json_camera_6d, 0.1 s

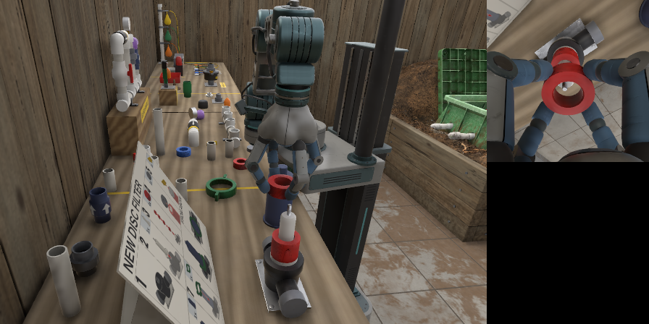R 76 40 650, -4 90 43, 95 -10 29, 53, tips 0 -36 157, 36 0 157, 0 36 158, -35 0 157. Base. Camera 558, 4 -90 -43
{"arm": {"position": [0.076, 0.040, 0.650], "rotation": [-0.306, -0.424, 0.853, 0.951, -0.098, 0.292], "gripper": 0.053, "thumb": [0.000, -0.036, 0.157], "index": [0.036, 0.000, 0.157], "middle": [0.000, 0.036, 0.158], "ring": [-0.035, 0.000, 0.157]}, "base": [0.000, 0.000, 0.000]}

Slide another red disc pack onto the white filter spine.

{"arm": {"position": [0.091, 0.054, 0.641], "rotation": [-0.327, -0.412, 0.850, 0.944, -0.106, 0.312], "gripper": 0.038, "thumb": [0.000, -0.028, 0.155], "index": [0.024, 0.000, 0.153], "middle": [0.000, 0.023, 0.153], "ring": [-0.024, 0.000, 0.153]}, "base": [0.000, 0.000, 0.000]}
